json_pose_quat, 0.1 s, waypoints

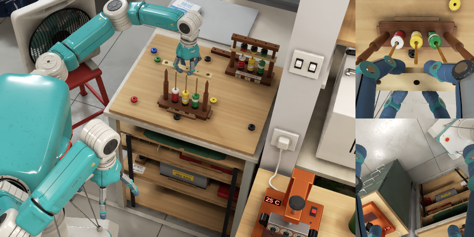R 349 -296 1197, 0 0 -100, 0 100 0, 126, tips 0 -73 123, 72 0 123, 0 72 123, -72 0 123. L 527 387 985, -2 0 -100, 89 47 -1, 31, tips 0 23 122, 23 0 123, 0 -21 123, -22 0 122. Base. Camera 543 -1028 2349, -2 65 -76, 100 6 3
{"right": {"position": [0.349, -0.296, 1.197], "rotation": [0.001, 0.000, 1.000, 0.000], "gripper": 0.126, "thumb": [0.000, -0.073, 0.123], "index": [0.072, 0.000, 0.123], "middle": [0.000, 0.072, 0.123], "ring": [-0.072, 0.000, 0.123]}, "left": {"position": [0.527, 0.387, 0.985], "rotation": [0.008, -0.517, -0.856, 0.003], "gripper": 0.031, "thumb": [0.000, 0.023, 0.122], "index": [0.023, 0.000, 0.123], "middle": [0.000, -0.021, 0.123], "ring": [-0.022, 0.000, 0.122]}, "base": [0.000, 0.000, 0.000]}

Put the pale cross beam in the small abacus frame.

{"right": {"position": [0.349, -0.296, 1.198], "rotation": [0.000, 0.000, 1.000, 0.001]}, "left": {"position": [0.527, 0.390, 0.976], "rotation": [0.003, -0.521, -0.853, -0.002], "gripper": 0.017, "thumb": [0.000, 0.008, 0.116], "index": [0.000, 0.001, 0.112], "middle": [0.002, 0.001, 0.113], "ring": [-0.002, 0.001, 0.112]}}
